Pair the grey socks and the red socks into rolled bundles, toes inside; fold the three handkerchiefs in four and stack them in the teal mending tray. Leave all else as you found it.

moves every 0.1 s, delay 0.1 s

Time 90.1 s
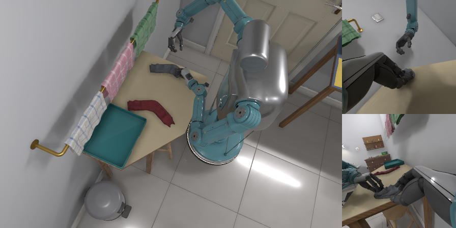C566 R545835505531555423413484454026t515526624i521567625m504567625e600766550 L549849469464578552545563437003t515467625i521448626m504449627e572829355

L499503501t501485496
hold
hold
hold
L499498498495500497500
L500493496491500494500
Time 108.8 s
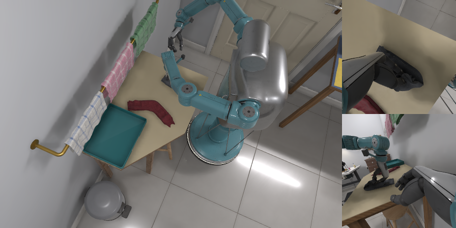C566 R545835505531555423413485454026t515526624i521567625m504567625e600766550 L545847446557559443542419458002t515467625i522449626m504451626e548782396

L500497500510498511500t501496498i500496500m500493500e488506469
L499496500513497514500t501508499i500483501m500483501e488507465
L498496501513497514500t500514499i499481500m500473501e491505468
L498497501512498514500t500516499i499482499m500480499
L498499501512498514500t500509500m500489498
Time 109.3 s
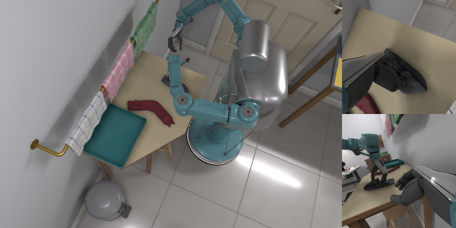C566 R545835505531555423413484454026t515526624i521567625m504567625e600766550 L544846447545579458558439447028t515475624i521433626m504431627e543784383

L498499501512497514500
L498499501512497513500
L498499501511498513500t500499500
L498499501510498513500m500501500
L498500501509498512500
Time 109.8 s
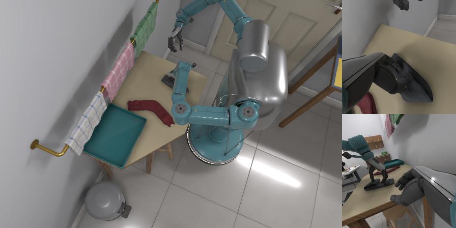C566 R545835505531555423413484454026t515526624i521567625m504567625e600766550 L542846449524595479572468439041t515481624i521425625m504425625e541784372

L498500501509498511500
L498501500508498510500
L498501500507498509500
L498502500507497509500
L499501500507497509500
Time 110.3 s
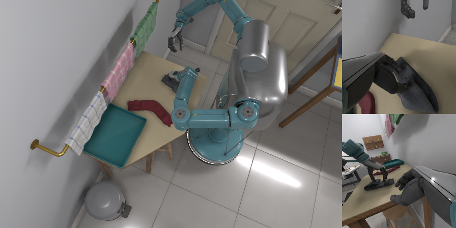C566 R545835505531555423413485454026t515526624i521567625m504567625e600766550 L540846450507600494579491439040t515481624i521425625m504426625e541787366

L500501500504499506500
hold
L500500500500500500500
hold
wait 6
L500497499t500503500i500497500m500496500e499495500
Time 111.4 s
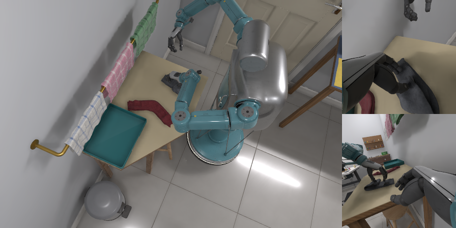C566 R545835505531555423413485454026t515526624i521567625m504567625e600766550 L540847450500600500580500440040t515481624i521425625m504426625e542789364

L501494499
L503493497501501501500m500497500
L505493496502502502500
L506493494503503503500
L508494493503504504500
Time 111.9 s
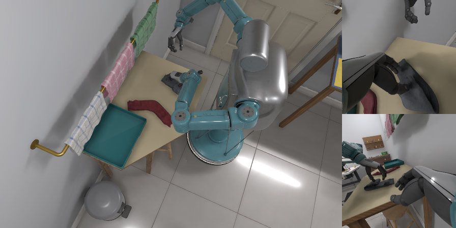C566 R545835505531555423413485454026t515526624i521567625m504567625e600766550 L541844449499600501579502439046t515483624i521422625m504422625e541788362

L511497491504505504500
L512498490504506504500
L513500489505507505500
L513502488505507506500
L513504488505506505500e505505482
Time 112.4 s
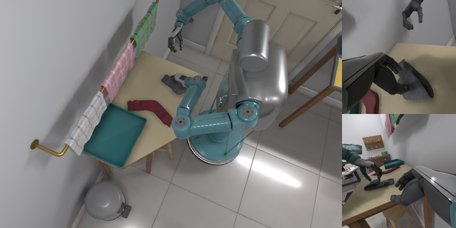C566 R545835505531555423413484454026t515526624i521567625m504567625e600766550 L546842444491599509572513432046t515483624i521422625m504422625e542789354

L512505489504506505500
L511507490504505504500
L509509492503504504500
L507509493503503503500
L506509495502503502500
